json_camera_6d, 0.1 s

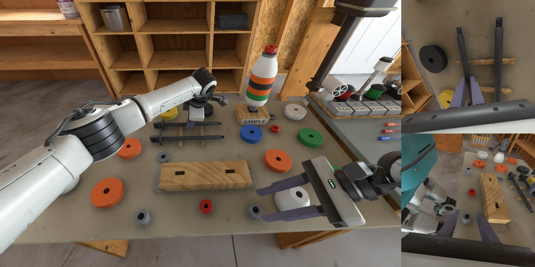R 166 181 400, -72 46 52, 3 -73 69, 52. L -47 -44 680, -21 41 89, 3 91 -41, 15. Base. Head 0 46. Camera 489, 0 -69 -72
{"right": {"position": [0.166, 0.181, 0.400], "rotation": [-0.695, -0.508, -0.509, 0.031, -0.728, 0.685], "gripper": 0.052}, "left": {"position": [-0.047, -0.044, 0.680], "rotation": [0.976, 0.058, 0.208, 0.033, 0.911, -0.411], "gripper": 0.015}, "base": [0.000, 0.000, 0.000], "head": [0.001, 0.810]}

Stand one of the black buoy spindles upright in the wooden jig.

{"right": {"position": [0.166, 0.181, 0.399], "rotation": [-0.695, -0.508, -0.509, 0.031, -0.728, 0.685], "gripper": 0.052}, "left": {"position": [-0.047, -0.047, 0.676], "rotation": [0.977, 0.057, 0.208, 0.034, 0.911, -0.410], "gripper": 0.000}, "base": [0.000, 0.000, 0.000], "head": [0.001, 0.810]}
